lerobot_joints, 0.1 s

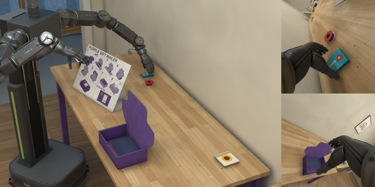R joints 70 66 -46 129 63 -70 40, 500 -200 1197, 31 11 -94, 88 33 33, 81, tips 12 -10 103, 18 89 104, 3 89 105, -11 90 102, -23 85 87. L joints 57 70 -97 52 159 -35 -107, 482 571 821, 15 19 -97, -77 64 0, 81, tips 12 8 104, 18 -87 105, 3 -87 105, -10 -88 102, -24 -86 87. Torso joints 779. Base. Camera 1674 -1708 2118, -41 76 -50, 88 48 0
{"right_j1.pos": 69.6, "right_j2.pos": 66.2, "right_j3.pos": -46.2, "right_j4.pos": 129.2, "right_j5.pos": 63.4, "right_j6.pos": -70.3, "right_j7.pos": 39.7, "right_grip.pos": 100, "right_thumb_x.pos": 12.1, "right_thumb_y.pos": -9.7, "right_thumb_z.pos": 103.4, "right_index_x.pos": 18.0, "right_index_y.pos": 89.3, "right_index_z.pos": 104.0, "right_middle_x.pos": 3.2, "right_middle_y.pos": 89.3, "right_middle_z.pos": 105.5, "right_ring_x.pos": -10.8, "right_ring_y.pos": 90.5, "right_ring_z.pos": 102.2, "right_little_x.pos": -23.1, "right_little_y.pos": 85.3, "right_little_z.pos": 87.1, "left_j1.pos": 57.0, "left_j2.pos": 70.3, "left_j3.pos": -97.3, "left_j4.pos": 51.8, "left_j5.pos": 158.5, "left_j6.pos": -35.1, "left_j7.pos": -106.6, "left_grip.pos": 100, "left_thumb_x.pos": 12.4, "left_thumb_y.pos": 8.0, "left_thumb_z.pos": 104.0, "left_index_x.pos": 17.7, "left_index_y.pos": -86.7, "left_index_z.pos": 104.6, "left_middle_x.pos": 3.5, "left_middle_y.pos": -87.0, "left_middle_z.pos": 105.3, "left_ring_x.pos": -10.4, "left_ring_y.pos": -87.7, "left_ring_z.pos": 101.9, "left_little_x.pos": -23.6, "left_little_y.pos": -86.4, "left_little_z.pos": 86.6, "t1.pos": 778.6, "forward.pos": 0.0, "left.pos": 0.0, "turn_left.pos": 0.0}

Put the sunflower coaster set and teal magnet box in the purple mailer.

{"right_j1.pos": 69.6, "right_j2.pos": 66.3, "right_j3.pos": -46.2, "right_j4.pos": 129.3, "right_j5.pos": 63.5, "right_j6.pos": -70.3, "right_j7.pos": 39.7, "right_grip.pos": 100, "right_thumb_x.pos": 12.2, "right_thumb_y.pos": -9.3, "right_thumb_z.pos": 103.8, "right_index_x.pos": 17.9, "right_index_y.pos": 89.5, "right_index_z.pos": 104.7, "right_middle_x.pos": 3.2, "right_middle_y.pos": 89.5, "right_middle_z.pos": 105.5, "right_ring_x.pos": -10.8, "right_ring_y.pos": 89.7, "right_ring_z.pos": 102.2, "right_little_x.pos": -23.7, "right_little_y.pos": 88.0, "right_little_z.pos": 85.3, "left_j1.pos": 48.9, "left_j2.pos": 65.6, "left_j3.pos": -89.3, "left_j4.pos": 45.1, "left_j5.pos": 159.2, "left_j6.pos": -36.0, "left_j7.pos": -110.2, "left_grip.pos": 100, "left_thumb_x.pos": 12.2, "left_thumb_y.pos": 8.4, "left_thumb_z.pos": 103.5, "left_index_x.pos": 17.7, "left_index_y.pos": -86.7, "left_index_z.pos": 104.5, "left_middle_x.pos": 3.4, "left_middle_y.pos": -86.9, "left_middle_z.pos": 105.3, "left_ring_x.pos": -10.5, "left_ring_y.pos": -87.3, "left_ring_z.pos": 101.7, "left_little_x.pos": -23.6, "left_little_y.pos": -86.5, "left_little_z.pos": 86.9, "t1.pos": 778.3, "forward.pos": 0.0, "left.pos": 0.3, "turn_left.pos": 0.0}
